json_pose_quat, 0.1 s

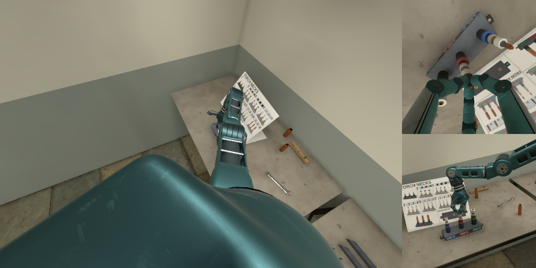R 514 332 157, 26 -2 -97, 97 -3 26, 3, tips 0 -9 152, 10 6 152, -8 5 153. Base. Camera 75 52 867, 34 40 -85, 76 -65 0
{"arm": {"position": [0.514, 0.332, 0.157], "rotation": [0.097, 0.712, 0.689, 0.088], "gripper": 0.003, "thumb": [0.000, -0.009, 0.152], "index": [0.010, 0.006, 0.152], "middle": [-0.008, 0.005, 0.153]}, "base": [0.000, 0.000, 0.000]}

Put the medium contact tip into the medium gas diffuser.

{"arm": {"position": [0.516, 0.333, 0.157], "rotation": [0.115, 0.858, 0.496, 0.065], "gripper": 0.000, "thumb": [0.000, -0.002, 0.148], "index": [0.000, -0.001, 0.145], "middle": [0.003, -0.002, 0.145]}}
